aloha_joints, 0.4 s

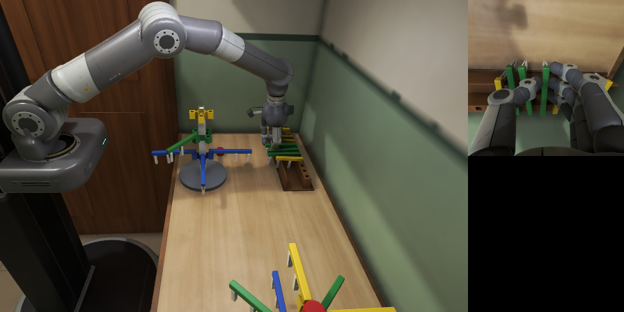R joints -6 54 21 68 -35 66 -83, 741 223 84, 8 7 -99, -2 100 7, 8, tips 0 -18 177, 30 14 179, 0 14 179, -30 13 179. Torso joints 725. Base. Camera 514 -698 675, 7 81 -58, 100 -6 4
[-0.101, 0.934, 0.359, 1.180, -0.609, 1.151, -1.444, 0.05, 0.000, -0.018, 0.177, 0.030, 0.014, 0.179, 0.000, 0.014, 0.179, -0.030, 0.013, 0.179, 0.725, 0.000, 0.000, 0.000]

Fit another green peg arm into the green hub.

[-0.101, 0.920, 0.360, 1.175, -0.611, 1.174, -1.455, 0.00, 0.000, -0.002, 0.170, 0.030, 0.007, 0.175, 0.000, 0.006, 0.175, -0.030, 0.007, 0.176, 0.725, 0.000, 0.000, 0.000]
